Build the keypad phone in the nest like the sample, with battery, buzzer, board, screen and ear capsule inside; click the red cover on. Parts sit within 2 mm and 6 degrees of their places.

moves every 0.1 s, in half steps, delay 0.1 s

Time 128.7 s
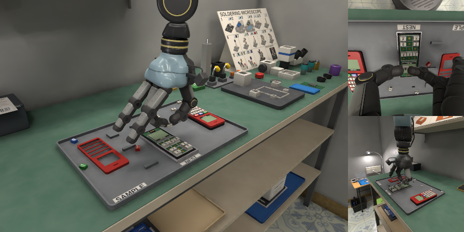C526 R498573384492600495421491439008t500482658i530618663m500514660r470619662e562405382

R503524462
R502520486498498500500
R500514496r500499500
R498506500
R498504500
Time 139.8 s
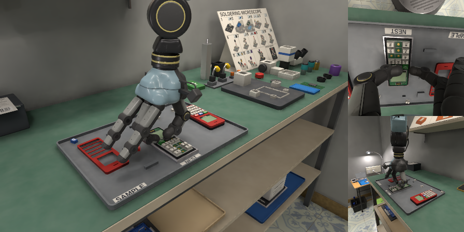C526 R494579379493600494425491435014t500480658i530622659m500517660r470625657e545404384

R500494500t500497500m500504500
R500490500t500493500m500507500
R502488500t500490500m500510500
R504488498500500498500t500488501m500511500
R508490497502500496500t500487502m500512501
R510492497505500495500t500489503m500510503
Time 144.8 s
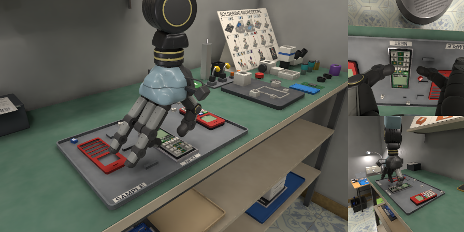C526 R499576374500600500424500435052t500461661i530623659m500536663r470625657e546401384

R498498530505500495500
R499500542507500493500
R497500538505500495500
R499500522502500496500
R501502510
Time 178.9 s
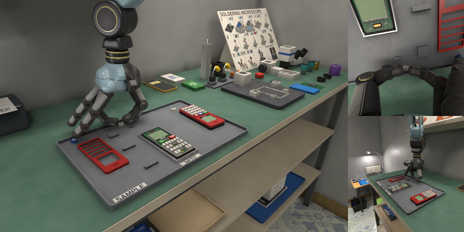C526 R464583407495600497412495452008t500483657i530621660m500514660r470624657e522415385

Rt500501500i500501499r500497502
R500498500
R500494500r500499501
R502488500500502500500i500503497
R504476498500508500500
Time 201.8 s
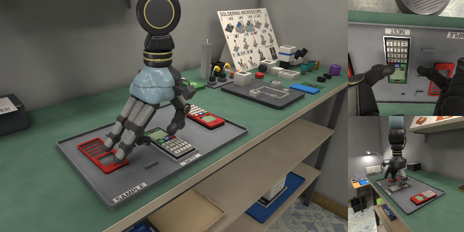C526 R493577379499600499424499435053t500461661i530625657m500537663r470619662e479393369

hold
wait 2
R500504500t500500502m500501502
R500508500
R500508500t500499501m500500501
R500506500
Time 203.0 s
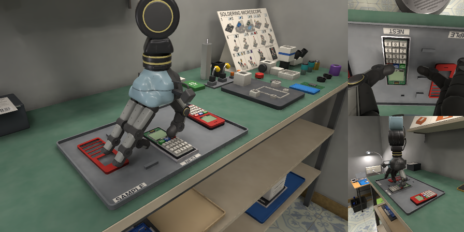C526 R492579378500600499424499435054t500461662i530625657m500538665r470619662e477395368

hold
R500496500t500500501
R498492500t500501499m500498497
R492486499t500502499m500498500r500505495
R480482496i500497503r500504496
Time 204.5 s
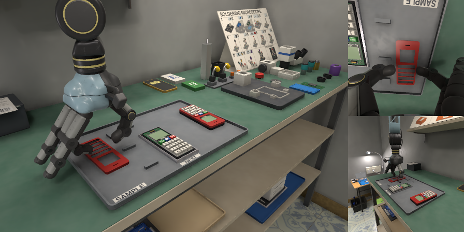C526 R461578370501600500427501432048t500463659i530623658m500534660r470621660e468393362

R500506500i500501499m500502502
R502504500t500499501
Ri500501499r500501499
hold
hold
R500500500
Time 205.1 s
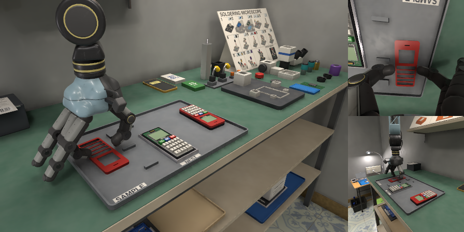C526 R461580370501600500427500432051t500462660i530625657m500536662r470625657e467395362

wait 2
R500506500
R500512500
R500512500
R500506502
R500502502
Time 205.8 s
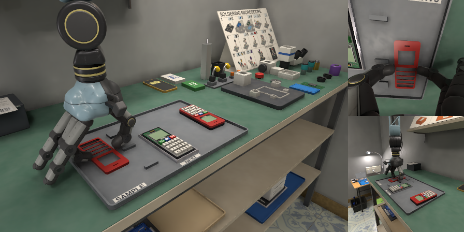C526 R461582371501600500427500432051t500462660i530625657m500536662r470625657e466397362

R500502500t500502498m500498498
Rt500502499i500499501m500498500r500498501
Ri500496503m500498500r500497503
Ri500500501m500499500r500500499
Ri500499501r500499501
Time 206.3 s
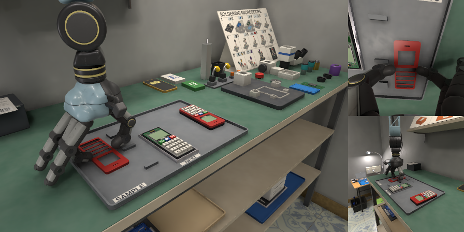C526 R461582371500600500427500432049t500463659i530622659m500535662r470624658e466398362

Ri500498502
Ri500496503
Ri500496503r500501499
R500498500i500497502
hold
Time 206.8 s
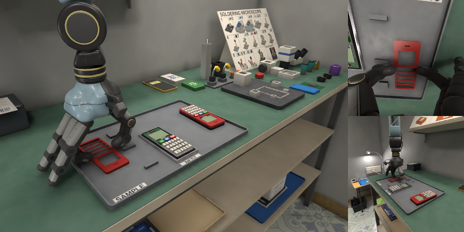C526 R461582371501600500427500432049t500463659i530619661m500535662r470618662e466398362

R500498500i500499501
R500494500
R500488500
R502478500500506500500
R506472501500516500500
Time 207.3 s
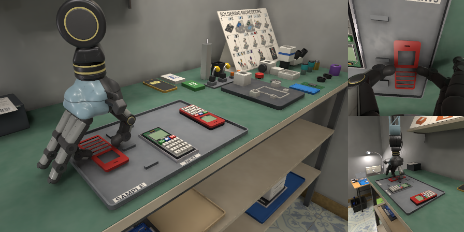C526 R461580371501600500426500432049t500463659i530618662m500535662r470618663e467396362

R516472504500538500500
R525474509500560500500
R533482512500578500500
R537490513500590500500
R537496513500594500500
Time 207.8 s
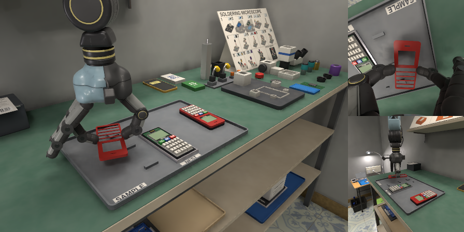C526 R466574373500600500402501478049t500463659i530618662m500535662r470618663e470390363

R539498513500594500500
R539500513500594500500
R538500515500594500500
R537500515500592502500
R537498513500592502500
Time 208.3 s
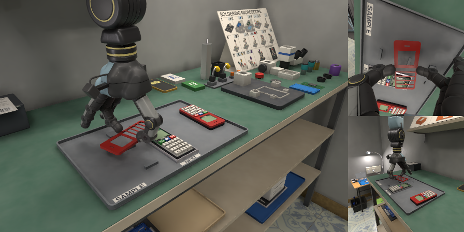C526 R477574376501600500423501563049t500463659i530618662m500535662r470618663e478389367

R537498513500594500500m500498499
R538500515500594500500
R537500513500592500500
R539500513500592500500
R537502513500594500500m500499499
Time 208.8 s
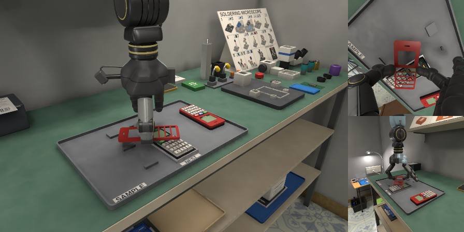C526 R487574380500600500501500600049t500463659i530618662m500535661r470618663e488389372

R537504513500592500500
R533506512500582500500
R529506512500570500500
R519508506500546500500
R508510503500524500500
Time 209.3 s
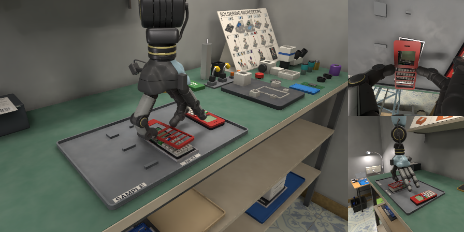C526 R496575383500600499571500570049t500463659i530618662m500535661r470618663e498390376

R502512500
R500510500
R500506500
R500504500502500500500
hold
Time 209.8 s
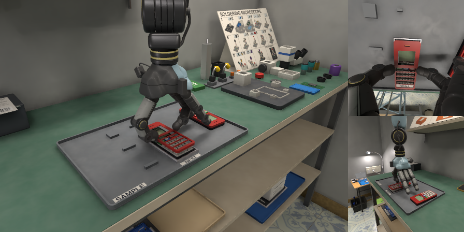C526 R496577384500600499575500566049t500463659i530618662m500535661r470618663e499393377

hold
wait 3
R500504500
R502508500498502502500
R502508500
R500506500500500502500
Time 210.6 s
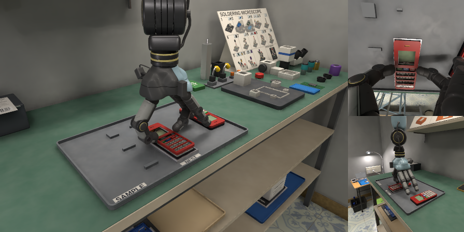C526 R496579383500600499576501565049t500463659i530618662m500535661r470618663e500394378

R498506500
R500506498
hold
R500502500r500502498
R500500500t500501500m500499500r500501499
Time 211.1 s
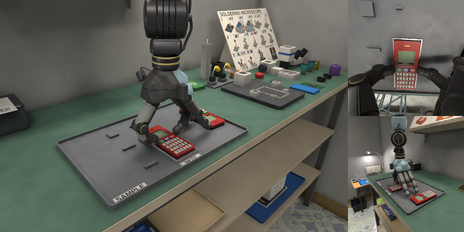C526 R496580383499600499576501565049t500463659i530618662m500535661r470618663e501395378

Rt500500501m500500501r500501500
R500498500t500499501m500501502
R500496500t500498502
R500494500t500499501i500502498m500501501r500504497
R500494500t500502498i500507494m500498498r500508493
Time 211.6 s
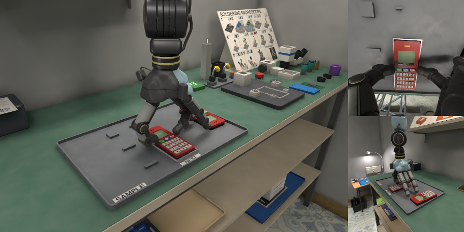C526 R496580383499600499576501565050t500462660i530618662m500536662r470617663e501395378

R500492500t500506497m500495497
R500492500i500505496m500491498
R498496502t500506498m500496499
R498500504500500498500t500507499m500495500r500503497
R495502505t500496501m500499499
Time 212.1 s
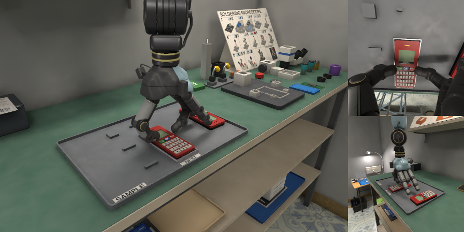C526 R496578384499600499576501565039t500467658i530625657m500529660r470622660e501393378

R493502505t500499500i500497503m500495499r500502498
R493502505t500503500i500500501m500498500r500504497
R495502505t500502499i500498501m500499500r500503497
Rt500502499i500498502r500502498
Rt500502500i500501499m500499500r500502498
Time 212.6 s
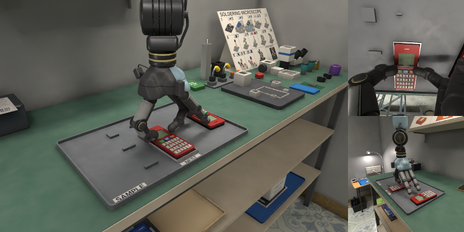C526 R495579385500600499576501565033t500470658i530624658m500526660r470623659e499394377

Rt500501500i500503497r500501500
Ri500502498r500498502
Rt500501500i500503497r500501499
Ri500503497m500499500r500499500
Ri500502498r500501499
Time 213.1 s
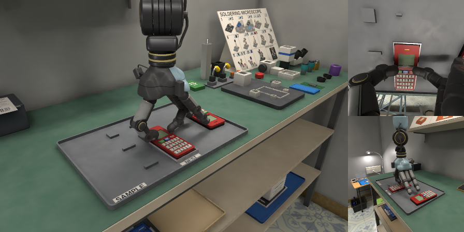C526 R495579385500600499576501565031t500471658i530620661m500525660r470622659e499394377

Rt500501500i500505496m500500501r500504496
Rt500501500i500503497r500505496
R500504500i500505496
R500506500i500505496r500504496
R500506498r500501499
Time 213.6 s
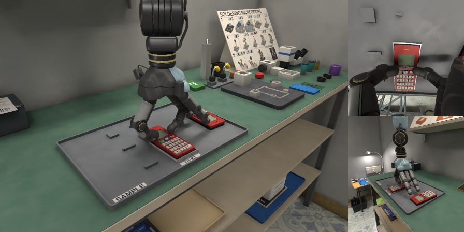C526 R495579385500600499576501565030t500472658i530621661m500525660r470624658e499394377

R500506498i500503497
R500508500
R500508500
R500510500m500501500
R500512500
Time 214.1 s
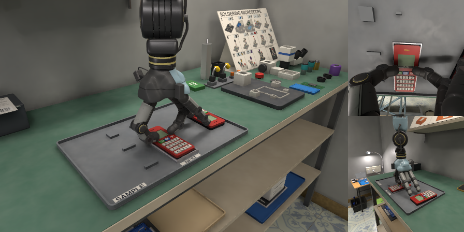C526 R495581385500600500576501565030t500472657i530625657m500525659r470625657e499396377

R500512500t500501501m500501501
R500514500t500500501
R500514500500500498500i500497502m500500501r500497502
Ri500496504r500497503
Ri500495504r500496504
Rt500500501r500496503
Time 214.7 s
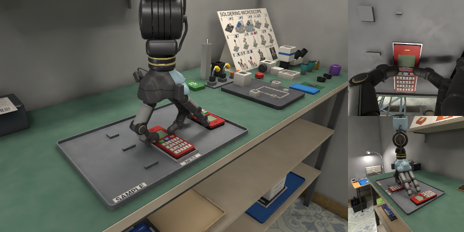C526 R495581385500600499576500565030t500472656i530623659m500526658r470622659e498396377

Rr500498501
R500512500i500499501r500499500
Ri500499501r500499501
hold
hold
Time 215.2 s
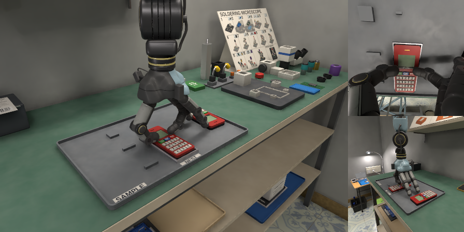C526 R495581385500600499576500565031t500472656i530619662m500526658r470619662e498396377

R500514500
hold
R500516500
R500518500
hold
R500518500
hold
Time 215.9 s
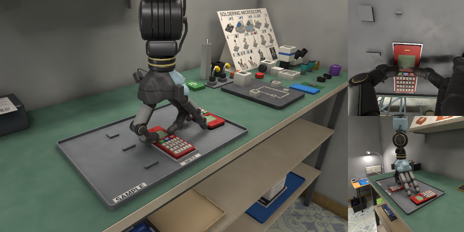C526 R495581385500600499576500565031t500472655i530618662m500526657r470618663e498397377

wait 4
R500510500
R500502500
R500494500
R500488500
R500478500t500497502i500501499m500503502r500502498
R500472500t500493503i500504496m500508505r500505496
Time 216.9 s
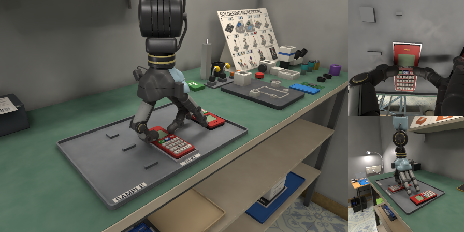C526 R495579385500600500576500565031t500472657i530618662m500526659r470618663e498395377

R500462500t500489506i500506495m500512506r500507494
R500452500i500506495
R500448500t500493503
R500452500
R500458500
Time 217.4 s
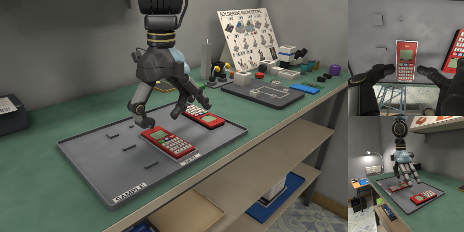C526 R495567385500600500576500565053t500461663i530624657m500537665r470625657e498384374

R500464500
R500476500
R500486500
R500494500
hold
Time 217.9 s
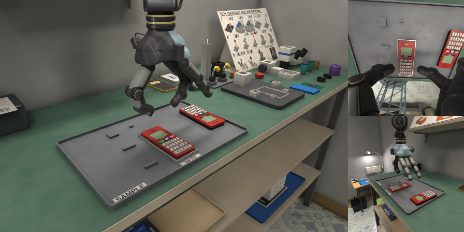C526 R495560385500600500576500565054t500460663i530625657m500538665r470625657e498376372

hold
hold
hold
hold
hold
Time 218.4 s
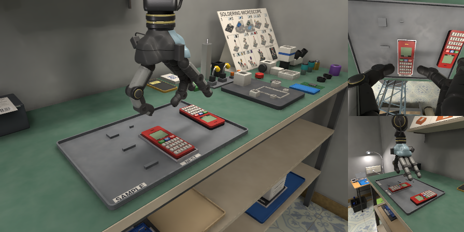C526 R495560385500600500576500565054t500460663i530625657m500538665r470625657e498376372

hold
hold
